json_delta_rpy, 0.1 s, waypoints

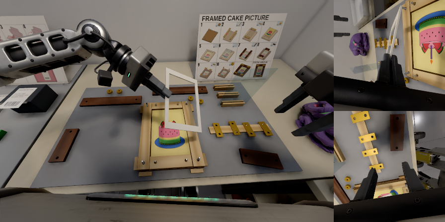R 254 -263 203, 1 0 -100, -100 -9 -1, 48. L 345 13 181, -26 -79 -56, 25 51 -82, 2. Base. Head 2 53. Camera 114 3 406, 60 2 -80, 4 -100 0

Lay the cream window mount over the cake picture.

{"right": {"position": {"x": -0.2, "y": 0.0, "z": 0.0}}, "left": {"position": {"x": -21.2, "y": 18.6, "z": -3.9}, "rotation": {"roll": 3.3, "pitch": 12.0, "yaw": 4.0}, "grip": 0.00}, "base": {"forward": 0.0, "left": 0.0, "turn_left": -0.1}, "head": {"pan": -0.1, "tilt": -0.1}}
